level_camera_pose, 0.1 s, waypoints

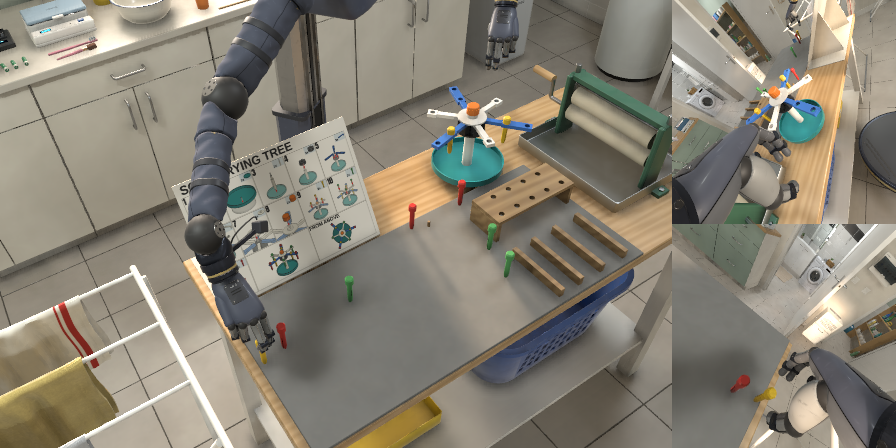R -208 1010 722, 0 100 0, 56 0 -83, 52, tips 15 13 125, 24 80 125, 6 80 125, -10 40 66, -21 39 60. L 376 922 1524, 0 100 0, 22 0 98, 35, tips 15 -22 124, 23 -72 125, 6 -72 125, -10 -40 66, -21 -39 60. Base. Camera 1984, -4 71 71, 100 5 0
R448753431500600500556500417052t500500500i500500500m500500500r500500500l500500500 L594731631500600500522500598035t500500500i500500500m500500500r500500500l500500500 B500500500

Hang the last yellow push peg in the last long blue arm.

R448754431500600500557500418050t500504500i500496500m500496500 L594731631499600500522500598035t499499500
